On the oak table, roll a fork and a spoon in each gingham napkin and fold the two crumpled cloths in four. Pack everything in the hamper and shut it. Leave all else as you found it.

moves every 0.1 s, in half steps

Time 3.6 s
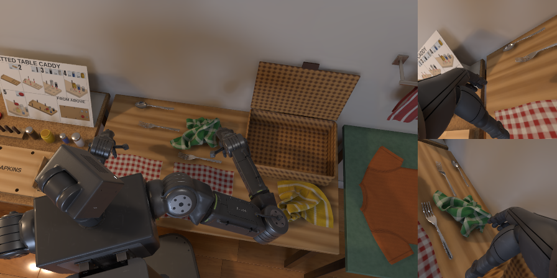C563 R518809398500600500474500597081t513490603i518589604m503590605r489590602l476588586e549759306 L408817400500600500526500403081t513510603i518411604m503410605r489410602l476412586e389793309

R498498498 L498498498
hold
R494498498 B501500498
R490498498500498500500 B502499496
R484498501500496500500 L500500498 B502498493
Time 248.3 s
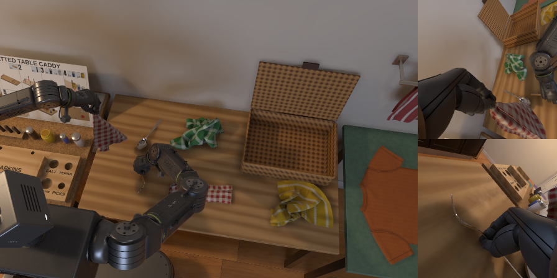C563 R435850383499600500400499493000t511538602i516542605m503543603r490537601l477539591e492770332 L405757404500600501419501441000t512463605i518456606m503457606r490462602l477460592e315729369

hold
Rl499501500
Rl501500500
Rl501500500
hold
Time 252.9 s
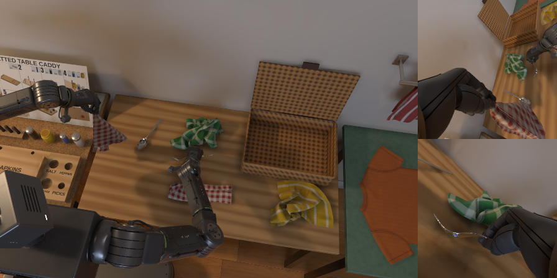C563 R488845400502598520514479597000t510540602i518540605m504543605r490536601l477541591e502782300 L405757404500600501419500441000t512463605i518456606m503457606r490462602l477460592e315729369

R500520498t504503499i499495498m500497499r500501501l499500500
R498510498
Rt504505499
Rt504507498
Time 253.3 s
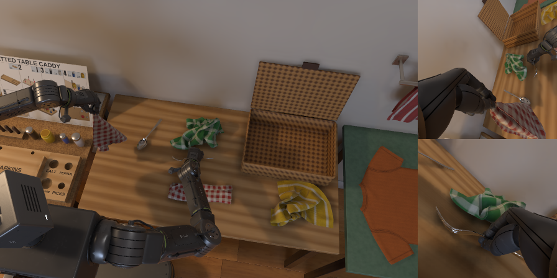C563 R488848400503598520514479597000t510537603i517539605m504543606r490537602l476541591e500783300 L405757404500600501419500441000t512463605i518456606m503457606r490462602l477460592e315729369

Rm500497498l501500500
Rt505508497i500494498
Rt502504499i500497499m500498499
Rt500499500i499500500m500500501l499500500
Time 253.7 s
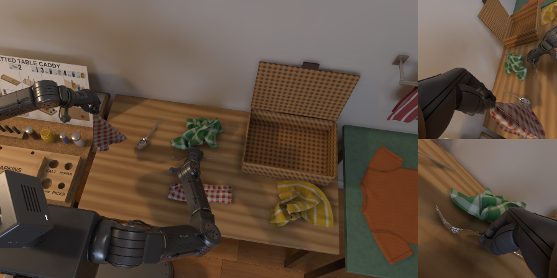C563 R488848400503598520514479597000t511538603i518540605m503543605r490537602l477541592e500783300 L405757404500600501419500441000t512463605i518456606m503457606r490462602l477460592e315729369

Ri499501500m500501500r500501500l499501500
Rt500498500i499501500m500502500r500502500l499502500
Rt501497500i500502500m500503499r500503500l500503500
Rt501497500i500505501m500503500r500504500l500503500
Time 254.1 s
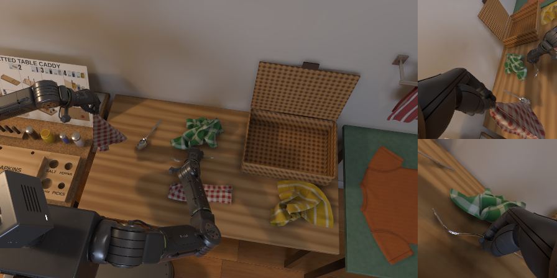C563 R488848400503598520514479597000t509535603i517540605m503545606r490539602l476543592e500783300 L405757404500600501419500441000t512463605i518456606m503457606r490462602l477460592e315729369

Rt503489501i500514501m500508500r499513501l500512500
Rt504483501i500515500m500511499r499515501l500515500
Rt503484501i500514499m500513499r500518501l500514500
Ri501512500m500509500r501511500l500509500
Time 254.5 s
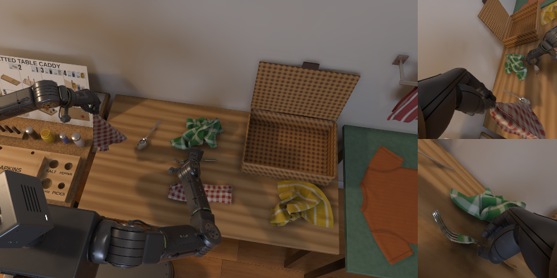C563 R488848400503598520514479597021t512521604i517553605m503556605r489554603l476557592e500783300 L405757404500600501419500441000t512463605i518456606m503457606r490462602l477460592e315729369

Rr501507500l501506500
Rt500500501
Rt500501500
hold
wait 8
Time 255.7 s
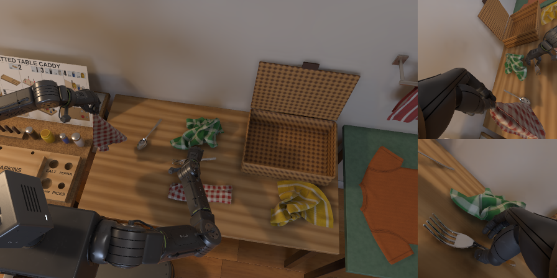C563 R488848400503598520514479597029t512518604i518561606m503560605r490561603l477562592e500783300 L405757404500600501419500441000t512463605i518456606m503457606r490462602l477460592e315729369

R500486496
R500474496e516486499
R498458492500498500500
R496448490502494500500
